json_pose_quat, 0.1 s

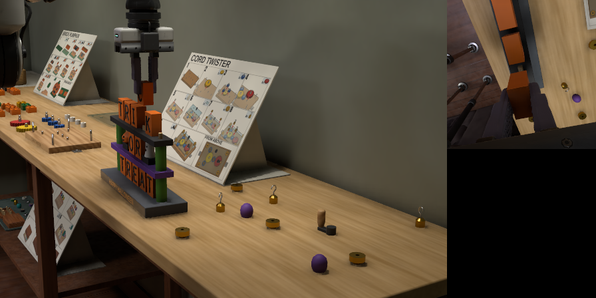R 579 134 241, 0 -1 -100, 100 -9 0, 21. Base. Camera 16 -1101 434, 51 83 -23, 86 -52 0
{"arm": {"position": [0.579, 0.134, 0.241], "rotation": [0.001, 0.740, 0.673, -0.003], "gripper": 0.021}, "base": [0.000, 0.000, 0.000]}

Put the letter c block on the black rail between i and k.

{"arm": {"position": [0.579, 0.134, 0.229], "rotation": [0.001, 0.739, 0.673, -0.003], "gripper": 0.000}}
